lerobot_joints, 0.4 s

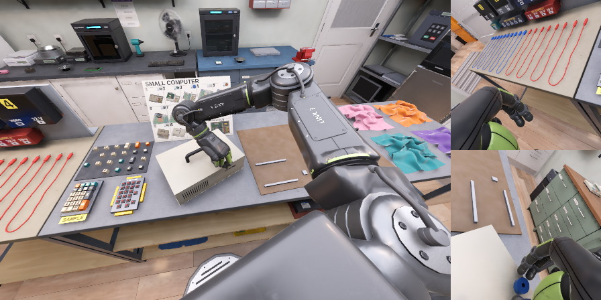R joints 100 26 -114 88 -65 104 24, 414 -181 113, 0 1 -100, -83 -55 0, 27, tips 15 26 124, 24 68 125, 7 68 125, -10 41 65, -22 40 59. L joints 125 104 -107 130 62 -89 58, 346 469 218, 0 0 -100, -82 -57 0, 39, tips 15 -20 124, 23 -74 126, 6 -74 125, -10 -40 66, -21 -39 60. Torso joints 465. Base. Head -28 48. Camera 92 -35 572, 59 -31 -74, -47 -88 0
{"right_j1.pos": 99.6, "right_j2.pos": 26.0, "right_j3.pos": -114.0, "right_j4.pos": 88.4, "right_j5.pos": -64.7, "right_j6.pos": 104.0, "right_j7.pos": 24.4, "right_grip.pos": 29, "right_thumb_x.pos": 15.2, "right_thumb_y.pos": 25.7, "right_thumb_z.pos": 124.4, "right_index_x.pos": 23.9, "right_index_y.pos": 67.6, "right_index_z.pos": 125.3, "right_middle_x.pos": 6.7, "right_middle_y.pos": 68.5, "right_middle_z.pos": 125.3, "right_ring_x.pos": -10.1, "right_ring_y.pos": 40.9, "right_ring_z.pos": 64.7, "right_little_x.pos": -21.8, "right_little_y.pos": 39.6, "right_little_z.pos": 58.6, "left_j1.pos": 124.9, "left_j2.pos": 104.5, "left_j3.pos": -107.5, "left_j4.pos": 130.1, "left_j5.pos": 61.9, "left_j6.pos": -89.0, "left_j7.pos": 57.6, "left_grip.pos": 41, "left_thumb_x.pos": 14.9, "left_thumb_y.pos": -19.7, "left_thumb_z.pos": 124.1, "left_index_x.pos": 23.2, "left_index_y.pos": -74.0, "left_index_z.pos": 125.7, "left_middle_x.pos": 5.8, "left_middle_y.pos": -74.4, "left_middle_z.pos": 125.4, "left_ring_x.pos": -9.9, "left_ring_y.pos": -39.9, "left_ring_z.pos": 65.9, "left_little_x.pos": -21.4, "left_little_y.pos": -39.2, "left_little_z.pos": 59.5, "t1.pos": 464.5, "forward.pos": 0.0, "left.pos": 0.0, "turn_left.pos": 0.0, "pan.pos": -27.9, "tilt.pos": 47.9}

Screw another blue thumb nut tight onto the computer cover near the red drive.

{"right_j1.pos": 106.6, "right_j2.pos": 23.8, "right_j3.pos": -120.6, "right_j4.pos": 105.9, "right_j5.pos": -84.9, "right_j6.pos": 100.0, "right_j7.pos": -6.4, "right_grip.pos": 28, "right_thumb_x.pos": 15.5, "right_thumb_y.pos": 25.3, "right_thumb_z.pos": 124.4, "right_index_x.pos": 23.9, "right_index_y.pos": 68.3, "right_index_z.pos": 125.9, "right_middle_x.pos": 6.7, "right_middle_y.pos": 68.3, "right_middle_z.pos": 125.2, "right_ring_x.pos": -10.1, "right_ring_y.pos": 39.9, "right_ring_z.pos": 65.7, "right_little_x.pos": -21.4, "right_little_y.pos": 38.6, "right_little_z.pos": 60.0, "left_j1.pos": 125.0, "left_j2.pos": 104.3, "left_j3.pos": -107.4, "left_j4.pos": 130.1, "left_j5.pos": 62.0, "left_j6.pos": -89.1, "left_j7.pos": 57.7, "left_grip.pos": 41, "left_thumb_x.pos": 15.0, "left_thumb_y.pos": -19.5, "left_thumb_z.pos": 124.1, "left_index_x.pos": 23.2, "left_index_y.pos": -73.9, "left_index_z.pos": 125.7, "left_middle_x.pos": 5.9, "left_middle_y.pos": -74.3, "left_middle_z.pos": 125.5, "left_ring_x.pos": -10.0, "left_ring_y.pos": -40.7, "left_ring_z.pos": 65.2, "left_little_x.pos": -21.0, "left_little_y.pos": -39.3, "left_little_z.pos": 59.0, "t1.pos": 463.9, "forward.pos": 0.0, "left.pos": 0.1, "turn_left.pos": 0.0, "pan.pos": -27.9, "tilt.pos": 47.9}
